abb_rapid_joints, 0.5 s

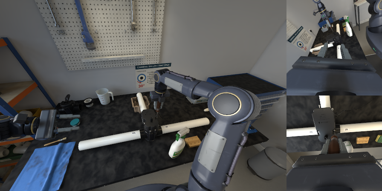R joints -2 24 9 80 -23 81 -165, 499 -222 288, 1 1 -100, 0 -100 -1, 27. L joints 56 9 35 100 46 87 36, 404 210 374, 14 -94 -30, -88 3 -48, 42. Torso joints 576. Base. Camera 57 -19 744, 78 -18 -61, -23 -97 0
T_ROB_R: MoveAbsJ [-2.3,23.9,8.5,79.6,-23.2,80.8,-165.1], vmax, fine, tool0;
T_ROB_R: g_MoveTo 27.3;
T_ROB_L: MoveAbsJ [56.0,9.5,35.2,99.9,46.1,86.7,36.3], vmax, fine, tool0;
T_ROB_L: g_MoveTo 42.2;
Set_torso [576.0];
Set_base [0.0,0.0,0.0];

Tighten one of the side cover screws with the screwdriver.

T_ROB_R: MoveAbsJ [-7.1,24.7,1.2,80.6,-20.8,78.4,-123.0], vmax, fine, tool0;
T_ROB_R: g_MoveTo 0.0;
T_ROB_L: MoveAbsJ [55.8,9.7,35.2,99.7,46.0,86.6,36.5], vmax, fine, tool0;
